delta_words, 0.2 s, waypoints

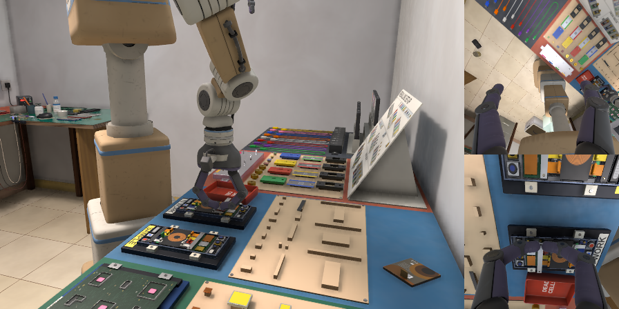R -28 316 730, 0 100 0, -95 0 31, 1, tips 0 -10 130, 0 8 131. L 29 -142 1275, 0 100 0, 42 0 -91, 126, tips 0 75 146, 0 -74 147. Base. Camera 1145, 0 26 97, 100 0 0

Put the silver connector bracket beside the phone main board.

R down 4 close 1t500504498i500496498 L right 0 tipaway 0 B500500500
